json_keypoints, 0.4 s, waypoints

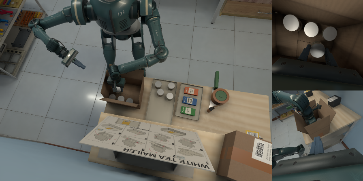R 407 -186 249, 37 72 -59, 89 -45 0, 0. L 490 10 69, 17 -4 -99, -20 -98 0, 47. Base. Camera 947 227 1228, -36 -7 -93, -2 100 -7
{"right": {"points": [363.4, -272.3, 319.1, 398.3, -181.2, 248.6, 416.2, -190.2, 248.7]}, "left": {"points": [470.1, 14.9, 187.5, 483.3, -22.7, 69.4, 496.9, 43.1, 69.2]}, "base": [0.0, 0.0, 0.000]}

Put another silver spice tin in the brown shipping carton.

{"right": {"points": [363.4, -272.5, 319.7, 397.0, -180.8, 249.0, 417.6, -191.2, 249.1]}, "left": {"points": [469.8, 14.7, 160.3, 482.2, -27.9, 42.4, 497.8, 47.7, 42.0]}, "base": [0.1, -0.2, 0.000]}
